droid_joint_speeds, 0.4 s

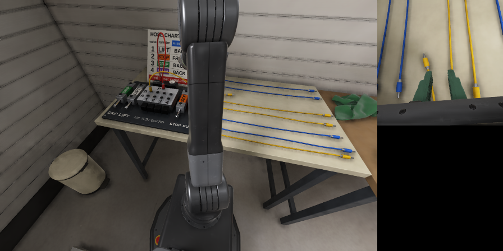R joints -20 31 84 -38 73 -55, 580 -6 96, 14 -58 -80, -99 -4 -14, 26. Torso joints 287. Base. Head 13 48. Camera -92 18 506, 65 15 -74, 23 -97 0

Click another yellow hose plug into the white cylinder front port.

[-0.01, 0.34, -0.10, -0.45, 0.02, -0.21, 0.76, 0.000, 0.000, 0.000, 0.000, 0.00, 0.00]
